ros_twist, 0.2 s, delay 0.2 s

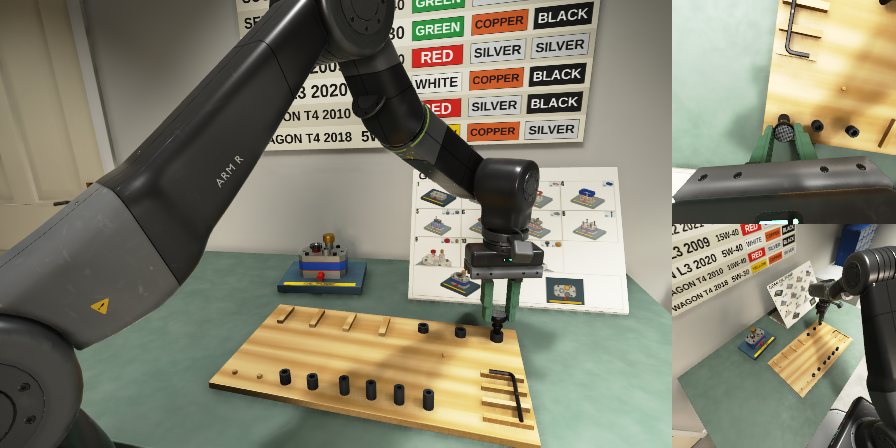R 543 -417 65, 0 0 -100, -20 98 0, 28. Base. Camera -94 -308 410, 93 25 -28, 24 -97 -5

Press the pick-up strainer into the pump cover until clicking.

twist: {linear: {x: 0.091, y: 0.163, z: 0.099}, angular: {x: -0.01, y: 0.01, z: 0.06}}
gripper: {position: 0.001}
cmd_vel: {linear: {x: 0.000, y: 0.000}, angular: {z: 0.00}}
